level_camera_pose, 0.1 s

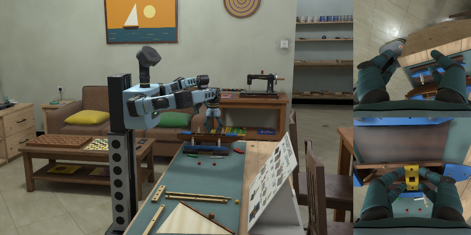R 207 567 2089, 1 100 0, 97 -1 -24, 25, tips 19 -21 131, 19 20 131, -19 21 130, -19 -20 130. L 163 527 2370, 0 100 -1, 85 0 -52, 73, tips 19 44 131, 19 -45 131, -19 -44 131, -19 44 131. Base. Camera 687, 0 23 97, 100 2 0
R552642772501600500597499476025t500500500i500500500m500500500r500500500 L541632842500600499585500448073t500500500i500500500m500500500r500500500 B500500500

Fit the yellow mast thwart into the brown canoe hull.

R552643772500600500597500476010t500502499i500497498m500497499r500503499 L541632842500600500585500448073t500501500
